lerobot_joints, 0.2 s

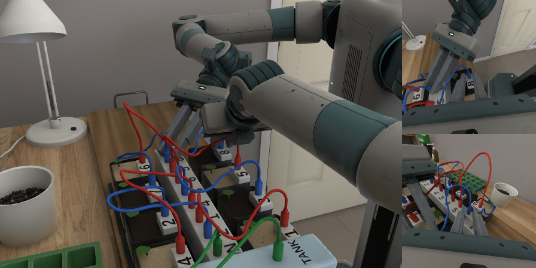R joints 83 15 -89 124 -149 61 67, 541 197 131, 49 72 -50, 82 -57 0, 22. L joints 100 73 -97 139 -74 46 -17, 434 167 134, 14 -69 -71, -98 -20 0, 21. Torso joints 693. Base. Camera 499 880 520, -3 -89 -46, -100 3 -1
{"right_j1.pos": 83.2, "right_j2.pos": 14.9, "right_j3.pos": -89.2, "right_j4.pos": 124.1, "right_j5.pos": -149.4, "right_j6.pos": 60.6, "right_j7.pos": 67.1, "right_grip.pos": 17, "left_j1.pos": 99.9, "left_j2.pos": 72.6, "left_j3.pos": -97.2, "left_j4.pos": 138.9, "left_j5.pos": -74.3, "left_j6.pos": 45.6, "left_j7.pos": -17.4, "left_grip.pos": 16, "t1.pos": 692.9, "forward.pos": 0.0, "left.pos": 0.0, "turn_left.pos": 0.0}

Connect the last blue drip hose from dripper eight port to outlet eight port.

{"right_j1.pos": 83.1, "right_j2.pos": 14.9, "right_j3.pos": -89.3, "right_j4.pos": 124.1, "right_j5.pos": -149.4, "right_j6.pos": 60.6, "right_j7.pos": 67.1, "right_grip.pos": 21, "left_j1.pos": 99.9, "left_j2.pos": 72.6, "left_j3.pos": -97.2, "left_j4.pos": 138.9, "left_j5.pos": -74.2, "left_j6.pos": 45.6, "left_j7.pos": -17.4, "left_grip.pos": 21, "t1.pos": 693.0, "forward.pos": 0.0, "left.pos": -0.2, "turn_left.pos": 0.0}
